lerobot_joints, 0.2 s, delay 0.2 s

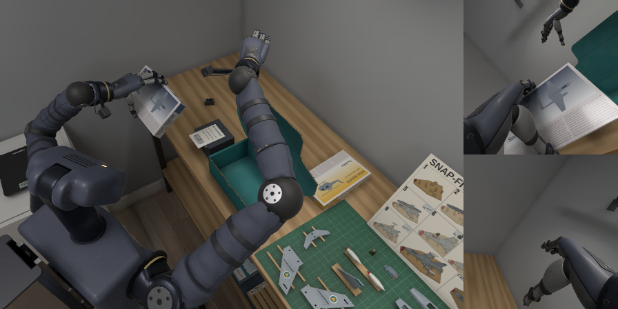R joints 128 22 -102 76 -112 36 -125, 697 3 1231, 62 28 -73, 67 30 68, 96, tips 15 -12 123, 21 106 124, 4 106 125, -13 107 122, -28 104 102. L joints 62 65 -17 133 67 -78 38, 476 240 1100, 53 -17 -83, -79 25 -55, 96, tips 15 26 115, 21 -119 115, 4 -119 117, -12 -118 115, -28 -112 97. Torso joints 544. Base. Camera -51 -488 1837, 51 39 -76, 60 -80 -1
{"right_j1.pos": 127.7, "right_j2.pos": 22.1, "right_j3.pos": -101.8, "right_j4.pos": 76.3, "right_j5.pos": -111.9, "right_j6.pos": 36.4, "right_j7.pos": -125.4, "right_grip.pos": 100, "right_thumb_x.pos": 14.9, "right_thumb_y.pos": -12.0, "right_thumb_z.pos": 123.1, "right_index_x.pos": 21.1, "right_index_y.pos": 105.7, "right_index_z.pos": 124.2, "right_middle_x.pos": 4.0, "right_middle_y.pos": 106.3, "right_middle_z.pos": 125.3, "right_ring_x.pos": -12.5, "right_ring_y.pos": 106.7, "right_ring_z.pos": 121.6, "right_little_x.pos": -28.1, "right_little_y.pos": 104.4, "right_little_z.pos": 102.2, "left_j1.pos": 62.5, "left_j2.pos": 65.4, "left_j3.pos": -17.2, "left_j4.pos": 133.5, "left_j5.pos": 67.4, "left_j6.pos": -78.4, "left_j7.pos": 38.3, "left_grip.pos": 100, "left_thumb_x.pos": 15.1, "left_thumb_y.pos": 26.1, "left_thumb_z.pos": 115.4, "left_index_x.pos": 21.4, "left_index_y.pos": -118.8, "left_index_z.pos": 115.4, "left_middle_x.pos": 4.1, "left_middle_y.pos": -118.5, "left_middle_z.pos": 117.2, "left_ring_x.pos": -12.3, "left_ring_y.pos": -118.2, "left_ring_z.pos": 115.4, "left_little_x.pos": -27.9, "left_little_y.pos": -112.0, "left_little_z.pos": 96.8, "t1.pos": 543.8, "forward.pos": 0.0, "left.pos": 0.0, "turn_left.pos": 0.0}

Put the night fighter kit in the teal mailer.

{"right_j1.pos": 127.7, "right_j2.pos": 22.2, "right_j3.pos": -101.7, "right_j4.pos": 76.4, "right_j5.pos": -111.9, "right_j6.pos": 36.4, "right_j7.pos": -125.3, "right_grip.pos": 100, "right_thumb_x.pos": 14.9, "right_thumb_y.pos": -12.0, "right_thumb_z.pos": 123.1, "right_index_x.pos": 21.1, "right_index_y.pos": 105.6, "right_index_z.pos": 124.3, "right_middle_x.pos": 3.9, "right_middle_y.pos": 106.3, "right_middle_z.pos": 125.3, "right_ring_x.pos": -12.6, "right_ring_y.pos": 106.7, "right_ring_z.pos": 121.6, "right_little_x.pos": -28.1, "right_little_y.pos": 104.3, "right_little_z.pos": 102.2, "left_j1.pos": 70.9, "left_j2.pos": 47.5, "left_j3.pos": -34.0, "left_j4.pos": 133.6, "left_j5.pos": 55.6, "left_j6.pos": -88.4, "left_j7.pos": 45.3, "left_grip.pos": 100, "left_thumb_x.pos": 12.2, "left_thumb_y.pos": 12.7, "left_thumb_z.pos": 120.5, "left_index_x.pos": 21.6, "left_index_y.pos": -107.7, "left_index_z.pos": 120.1, "left_middle_x.pos": 4.7, "left_middle_y.pos": -111.4, "left_middle_z.pos": 119.2, "left_ring_x.pos": -12.4, "left_ring_y.pos": -111.2, "left_ring_z.pos": 117.9, "left_little_x.pos": -28.8, "left_little_y.pos": -113.2, "left_little_z.pos": 95.7, "t1.pos": 543.8, "forward.pos": 0.0, "left.pos": 0.0, "turn_left.pos": 0.0}
